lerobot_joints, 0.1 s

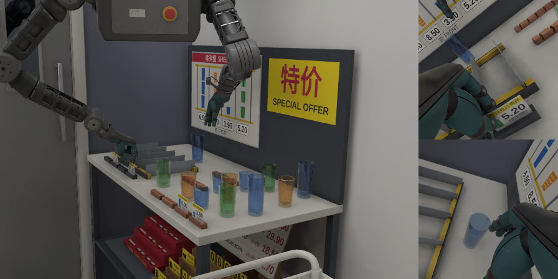R joints -58 2 17 138 32 -54 -11, 195 -283 189, -13 20 -97, 99 -2 -14, 96, tips 15 -12 123, 21 106 124, 4 106 125, -13 107 122. L joints 8 48 -87 107 -11 -17 28, 152 57 51, 5 -13 -99, -29 95 -14, 0, tips 15 -40 124, 24 -52 126, 6 -53 125, -10 -43 56. Torso joints 645. Base. Camera -1637 226 519, 94 -26 -20, -26 -96 1
{"right_j1.pos": -58.3, "right_j2.pos": 2.3, "right_j3.pos": 17.0, "right_j4.pos": 137.8, "right_j5.pos": 32.4, "right_j6.pos": -54.3, "right_j7.pos": -10.6, "right_grip.pos": 100, "right_thumb_x.pos": 15.0, "right_thumb_y.pos": -12.0, "right_thumb_z.pos": 123.1, "right_index_x.pos": 21.1, "right_index_y.pos": 105.7, "right_index_z.pos": 124.2, "right_middle_x.pos": 4.0, "right_middle_y.pos": 106.3, "right_middle_z.pos": 125.3, "right_ring_x.pos": -12.5, "right_ring_y.pos": 106.7, "right_ring_z.pos": 121.6, "left_j1.pos": 8.2, "left_j2.pos": 48.3, "left_j3.pos": -86.6, "left_j4.pos": 107.3, "left_j5.pos": -11.1, "left_j6.pos": -16.8, "left_j7.pos": 28.2, "left_grip.pos": 0, "left_thumb_x.pos": 15.3, "left_thumb_y.pos": -40.0, "left_thumb_z.pos": 123.9, "left_index_x.pos": 24.1, "left_index_y.pos": -51.8, "left_index_z.pos": 125.5, "left_middle_x.pos": 6.0, "left_middle_y.pos": -53.0, "left_middle_z.pos": 125.0, "left_ring_x.pos": -9.9, "left_ring_y.pos": -43.3, "left_ring_z.pos": 55.6, "t1.pos": 644.7, "forward.pos": 0.0, "left.pos": 0.0, "turn_left.pos": 0.0}

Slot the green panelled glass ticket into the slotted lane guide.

{"right_j1.pos": -58.3, "right_j2.pos": 2.3, "right_j3.pos": 17.0, "right_j4.pos": 137.8, "right_j5.pos": 32.5, "right_j6.pos": -54.3, "right_j7.pos": -10.6, "right_grip.pos": 100, "right_thumb_x.pos": 14.9, "right_thumb_y.pos": -12.0, "right_thumb_z.pos": 123.1, "right_index_x.pos": 21.1, "right_index_y.pos": 105.6, "right_index_z.pos": 124.2, "right_middle_x.pos": 3.9, "right_middle_y.pos": 106.3, "right_middle_z.pos": 125.3, "right_ring_x.pos": -12.6, "right_ring_y.pos": 106.7, "right_ring_z.pos": 121.6, "left_j1.pos": 8.2, "left_j2.pos": 48.3, "left_j3.pos": -86.6, "left_j4.pos": 107.2, "left_j5.pos": -11.1, "left_j6.pos": -16.8, "left_j7.pos": 28.2, "left_grip.pos": 0, "left_thumb_x.pos": 15.3, "left_thumb_y.pos": -42.5, "left_thumb_z.pos": 122.9, "left_index_x.pos": 23.6, "left_index_y.pos": -49.8, "left_index_z.pos": 125.0, "left_middle_x.pos": 6.0, "left_middle_y.pos": -51.0, "left_middle_z.pos": 124.0, "left_ring_x.pos": -9.9, "left_ring_y.pos": -43.3, "left_ring_z.pos": 55.5, "t1.pos": 644.7, "forward.pos": 0.0, "left.pos": 0.0, "turn_left.pos": 0.0}
